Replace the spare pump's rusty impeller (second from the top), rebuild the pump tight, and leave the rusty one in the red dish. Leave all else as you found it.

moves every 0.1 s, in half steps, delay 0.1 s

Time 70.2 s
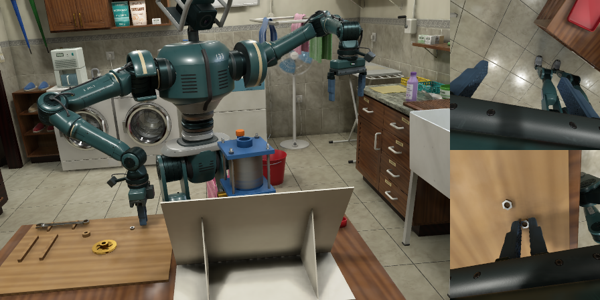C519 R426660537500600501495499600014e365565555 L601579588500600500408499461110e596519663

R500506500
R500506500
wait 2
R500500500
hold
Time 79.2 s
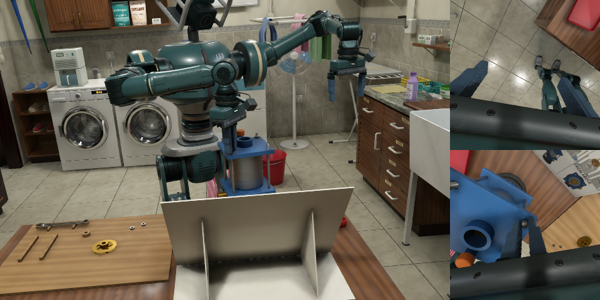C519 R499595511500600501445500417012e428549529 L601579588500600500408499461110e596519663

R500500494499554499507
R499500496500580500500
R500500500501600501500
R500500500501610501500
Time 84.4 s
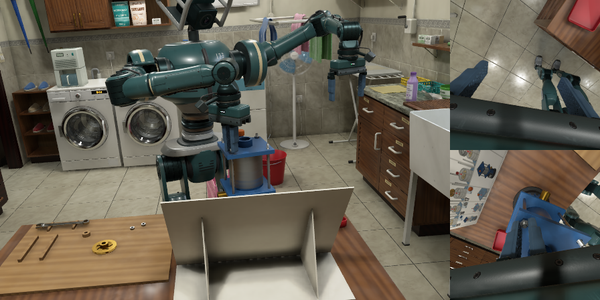C519 R500594511500600501420500559012e428549529 L601579588499600500408499461110e596519663

R493500493497400500500
R495500491497400500500
R496500493496398499500
R497500491496398499500
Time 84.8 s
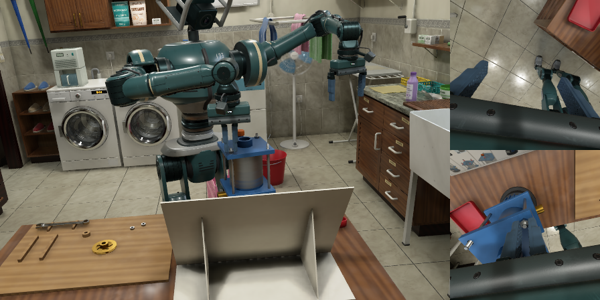C519 R500594511500600501401500487012e428549529 L601579588499600500408499461110e596519663

R497500491497396500500
R499500493497406500500
R499500493497442500500
R500500494499480499500
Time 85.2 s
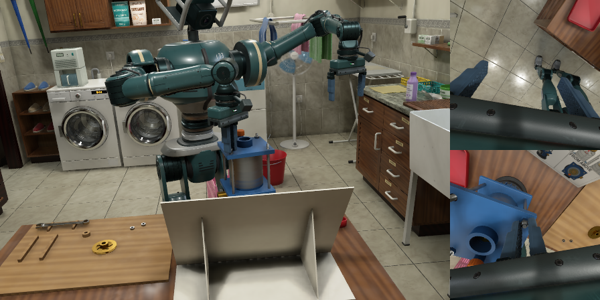C519 R499594511500600501437500422012e428549529 L601579588500600500408499461110e596519663

hold
hold
R501500499500500500500
hold
hold
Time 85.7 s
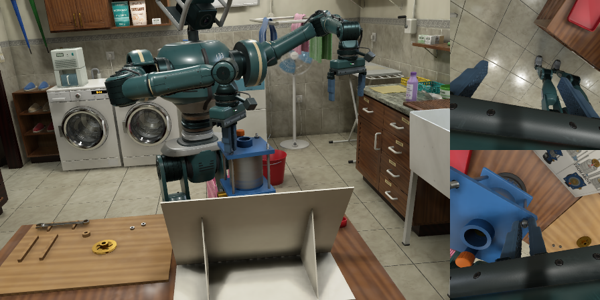C519 R499594511500600501445500416012e428549529 L601579588500600500408500461110e596519663

hold
R500500500500500500500
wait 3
R501500499500506500510
R500500497499528499507
R499500496499552499500
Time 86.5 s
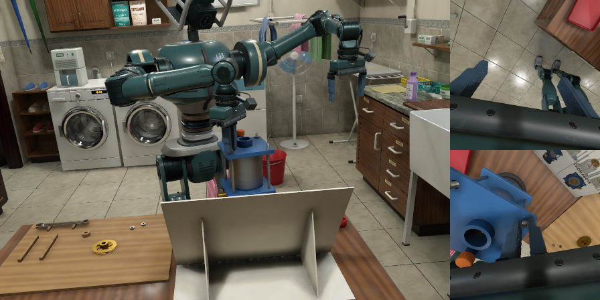C519 R499594511499600501444500417017e428549529 L601579588500600500408499461110e596519663

R499500496500578500500
R501500499501600501500
R501500499501610501500
R500500500500612500500
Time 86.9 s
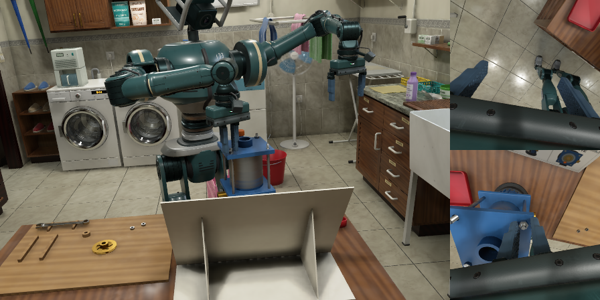C519 R499594511500600500409500459019e428549529 L601579588500600500408499461110e596519663

R499500501500610500500
R500500500501610501500
R500500500501612501500
R500500500500612500500
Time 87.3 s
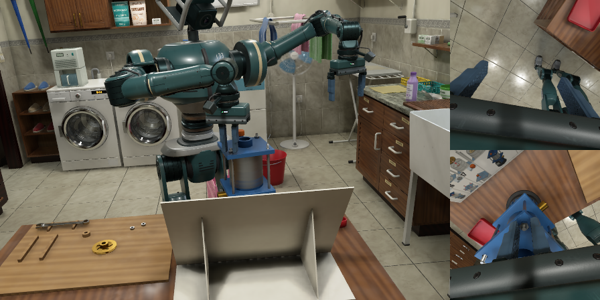C519 R499594510500600500408500540019e428549529 L601579588500600500408500461110e596519663

R500500500500610500500
R500500500500612500500
R500500500500610500500
R500500500500610500500
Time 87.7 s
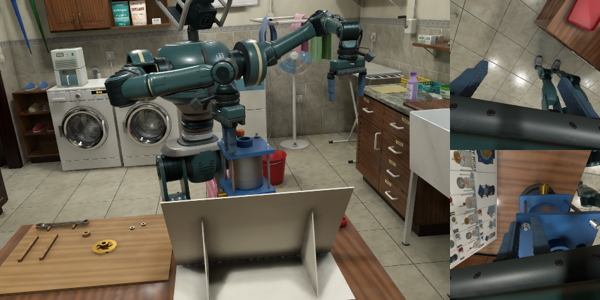C519 R499594510500600500469500595019e427549529 L601579588500600500408500461110e596519663

R500500500501612501500
R500502500501612501500
R500502500500612500500
R500500500500612500500
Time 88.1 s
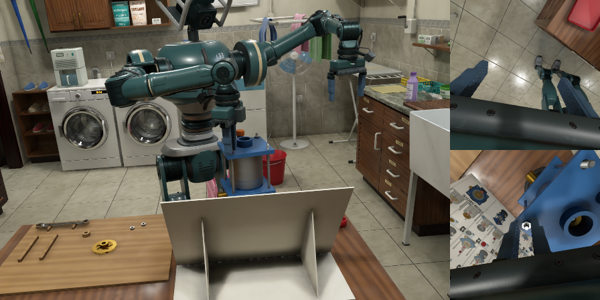C519 R499594510500600500549500587019e428549529 L601579588500600500408499461110e596519663

R500498500500612500500
R500500500500612500500
R499500499501612501500
R499500499501612501500
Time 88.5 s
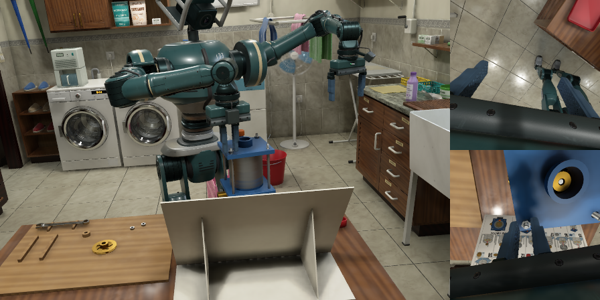C519 R499594510500600499598500522019e427550529 L601579588500600500408499461110e596519663

R500500500500610500500
R501500501500612500500
R500500500501612501500
R500500500501604501500
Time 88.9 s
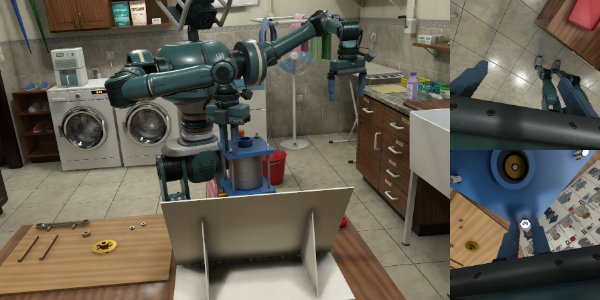C519 R499594510500600499581500442019e427550529 L601579588500600500408499461110e596519663

R500500500500566500500
hold
hold
R500502500500500500500
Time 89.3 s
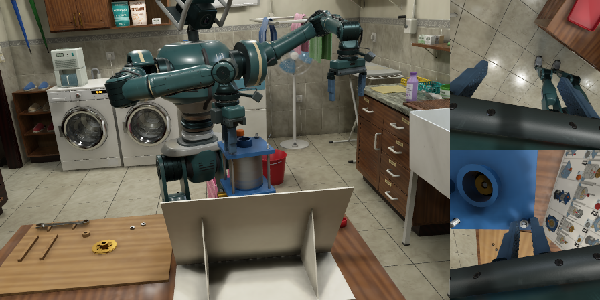C519 R499594510500600500544500410019e428550529 L601579588500600500408499461110e596519663

hold
R500500500
R500500500500496500481
R500500500500476500500
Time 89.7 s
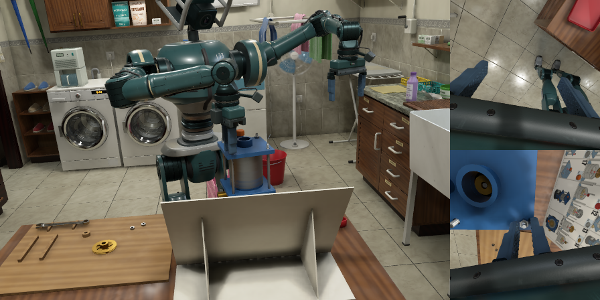C519 R499594510500600500544500410019e428550529 L601579588500600500408499461110e596519663

R500500500500450500500
R500500500500422500500
R500500500500400500500
R500500500500390500500
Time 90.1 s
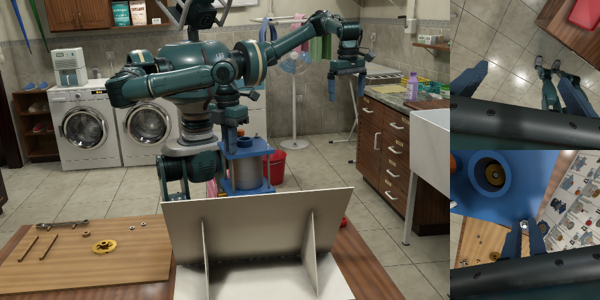C519 R499594510500600500572500431012e428550529 L601579588500600500408499461110e596519663

R499500501499388499500
R499500501499388499500
R497500503500388500500
R496500501500390500500
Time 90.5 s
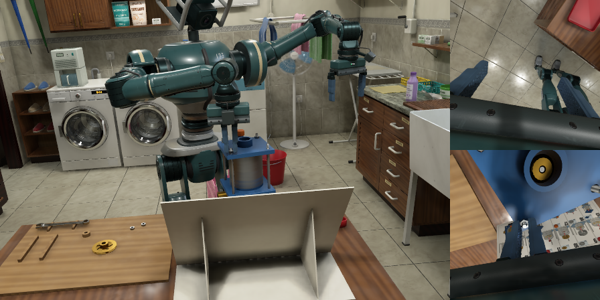C519 R500594510500600499600500507012e428550529 L601579588499600500408499461110e596519663

R496500501500390500500
R493500501500390500500
R493500501499388501500
R492500500499388501500
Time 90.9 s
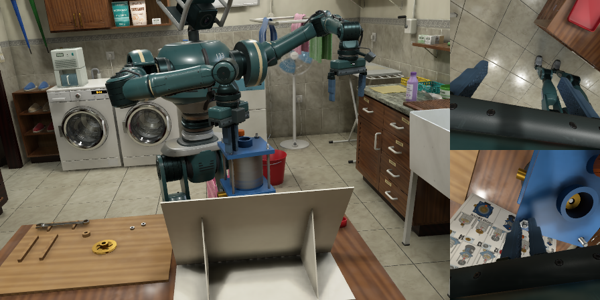C519 R500594510501600500562499578012e428550529 L601579588499600500408499461110e596519663

R492500500499390501500
R492500497499390501500
R492500497499390501500
R492500497499390501500
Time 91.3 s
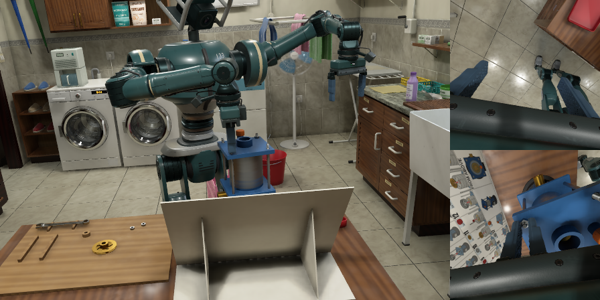C519 R500594511501600500483500599012e428550529 L601579588499600500408499461110e596519663

R492500494499390501500
R492500494497390500500
R493500493497390500500
R493500493497388500500
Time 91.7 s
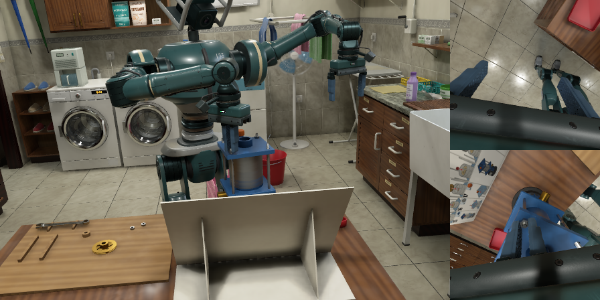C519 R500594511501600501416500554012e428550529 L601579588499600500408499461110e596519663

R495500491497388500500
R495500491497388500500
R496500493496390499500
R497500491496390499500
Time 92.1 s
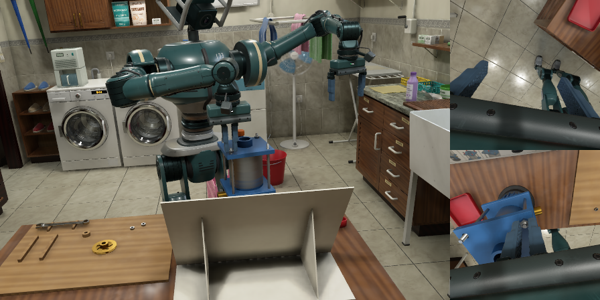C519 R499594511500600502404500473012e428550529 L601579588500600500408499461110e596519663

R499500493496398499500
R499500493497436500500
R499500493499478499500
hold
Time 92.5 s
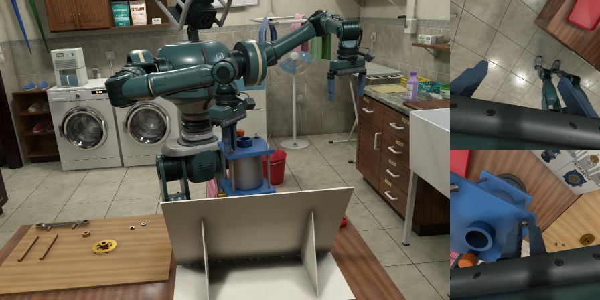C519 R499594511499600501443500418012e428550529 L601579588500600500408499461110e596519663

R500500494
R499500499500500500500
hold
hold
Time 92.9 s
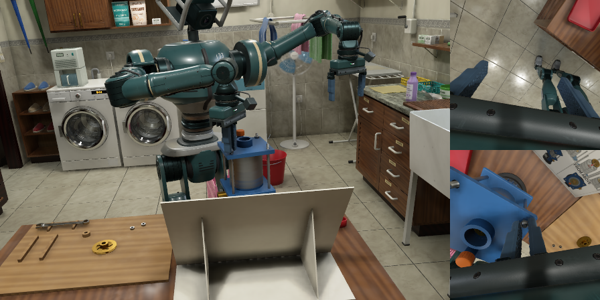C519 R499594511500600501445501416012e427550529 L601579588500600500408499461110e596519663

hold
R500500497499526501510
R500500494499554501507
R500500494500582500500
R501500499500600500500
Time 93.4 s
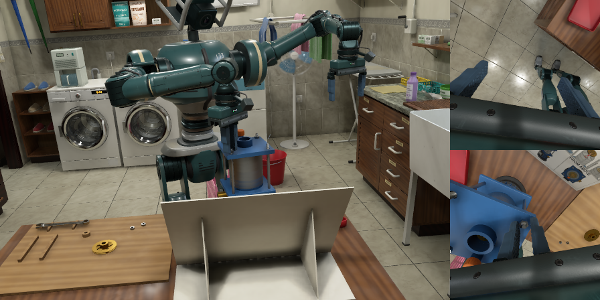C519 R499594511499600500430500429019e428550529 L601579588500600500408499461110e596519663

R500500500500610500500
R500500500500612500500
R499500499500612500500
R500500500500612500500
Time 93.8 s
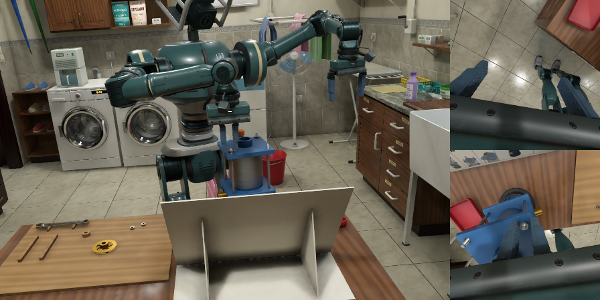C519 R499594510500600500400500499019e428550529 L601579588500600500408499461110e596519663

R500500500501610501500
R500500500501612501500
R500500500500612500500
R501500501500612500500
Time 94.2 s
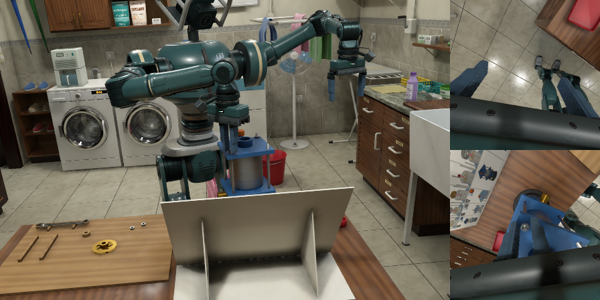C519 R499594510500600500432499573019e428550529 L601579588500600500408499461110e596519663

R500500500500610500500
R500500500500612500500
R500500500500612500500
R500500500500612500500
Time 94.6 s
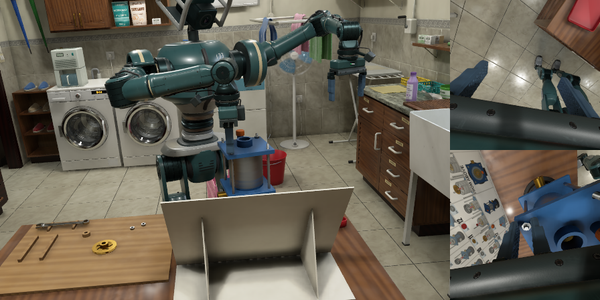C519 R499594510500600500509500600019e427550529 L601579588500600500408499461110e596519663

R501500499500612500500
R501500499500610500500
R500500500501610501500
R500500500503612500500
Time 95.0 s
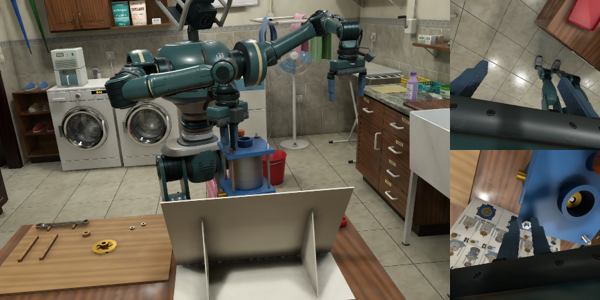C519 R499594510500600500580500560019e428550529 L601579588500600500408499461110e596519663

R500500500500612500500
R500500500500612500500
R500500500500610500500
R500500500501612501500
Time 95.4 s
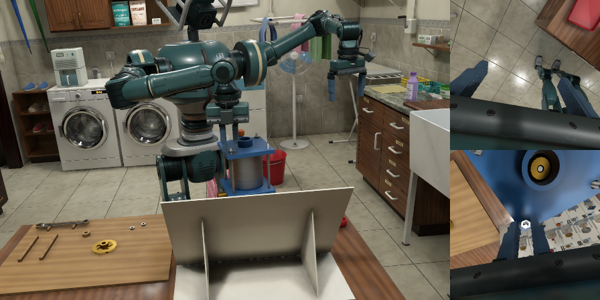C519 R499594510500600500598500480019e428551529 L601579588500600500408500461110e596519663

R500500500501610501500
R500500500500602500500
R500500500500564500500
hold
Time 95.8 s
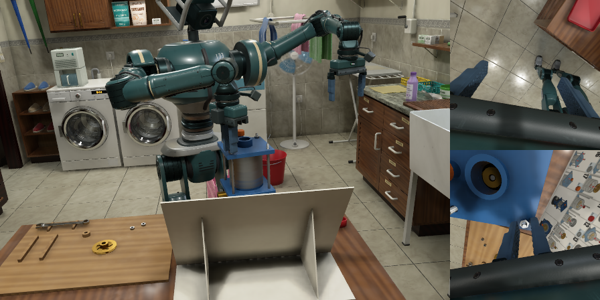C519 R499594510500600500553500415019e428551529 L601579588500600500408499461110e596519663

R500500500500504500500
hold
hold
R500500500500476500481
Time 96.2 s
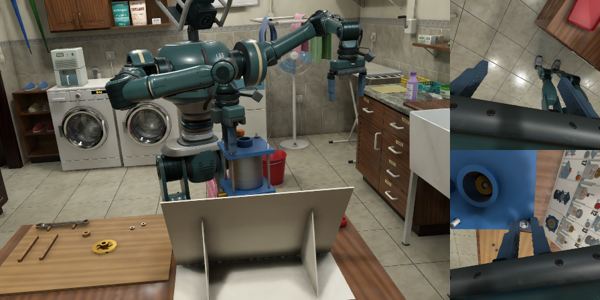C519 R499594510500600500544500410019e428551529 L601579588500600500408499461110e596519663

R500500500500448500500
R499500499500424500500
R500500500500408500500
R500500500500398500500
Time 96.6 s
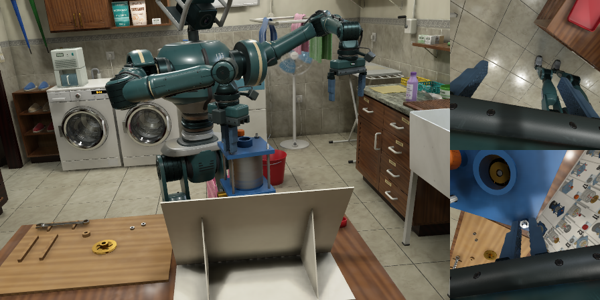C519 R499594510500600500578500437013e428551529 L601579588500600500408499461110e596519663

R499500501499398499500
R497500500499398499500
R497500500500398500500
R496500501500398500500
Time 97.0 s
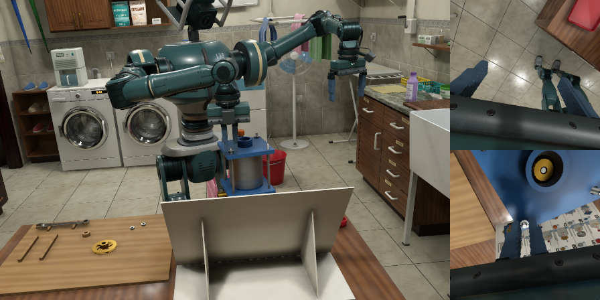C519 R500594510500600500600500509013e428551529 L601579588499600500408499461110e596519663

R496500501500398500500
R494500500500398500500
R494500500500400500500
R494500500500400500500
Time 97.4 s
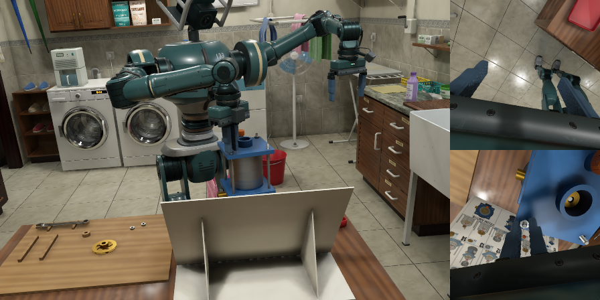C519 R500594510501600500566500575013e428551529 L601579588499600500408499461110e596519663

R493500498499398501500
R493500498499398501500
R492500497499398501500
R492500497499398501500
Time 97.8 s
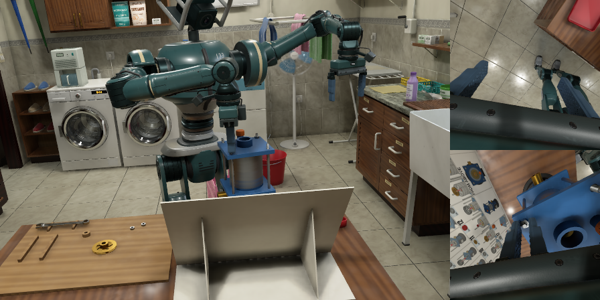C519 R500594511501600500495500600013e428550529 L601579588499600500408499461110e596519663

R492500497499398501500
R493498496499398501500
R492498494497398500500
R493496493497400500500
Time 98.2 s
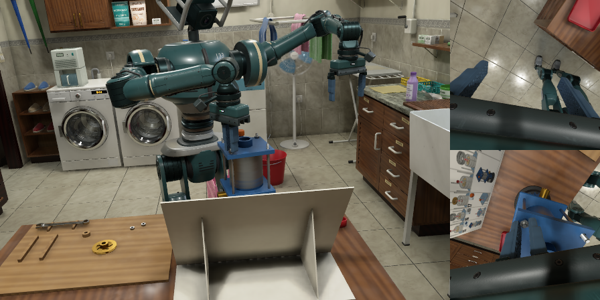C519 R500594511500600501427499568013e428550529 L601579588499600500408499461110e596519663

R493494493497400500500
R496492499497398500500
R496490499497398500500
R496488499499398501500
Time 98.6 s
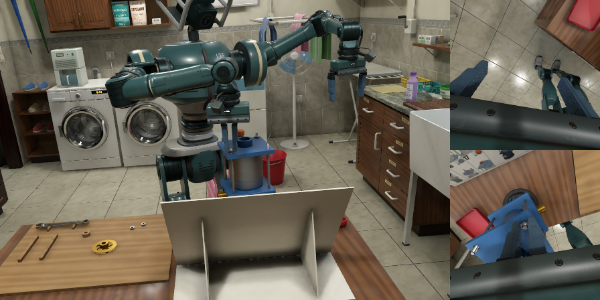C519 R500594511500600500400500498012e428550529 L601579588499600500408499461110e596519663

R496488499499406501500
R496488499499440499500
R496488499499478499500
hold
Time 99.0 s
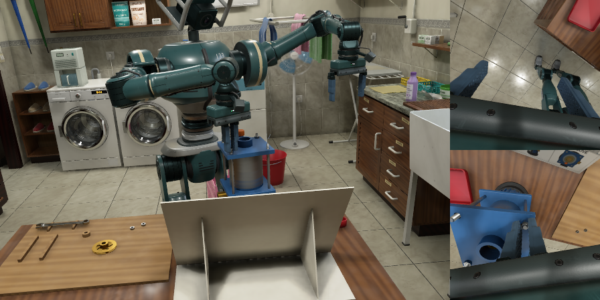C519 R500594511500600501416500446012e428550529 L601579588499600500408499461110e596519663

hold
R494488497499526501510
R494490497499554501507
R497496500500582500500
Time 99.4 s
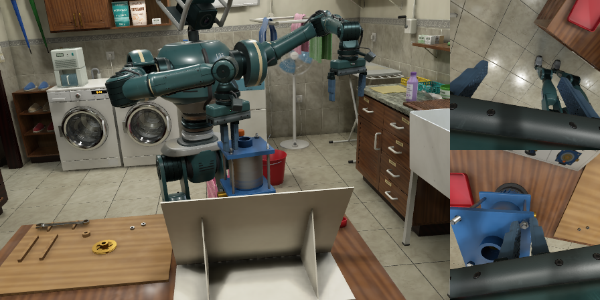C519 R499593510500600500410500457021e428550529 L601579588500600500408499461110e596519663

R501506501500602500500
R503506500501608501500
R501504499501610501500
R500504500500612500500
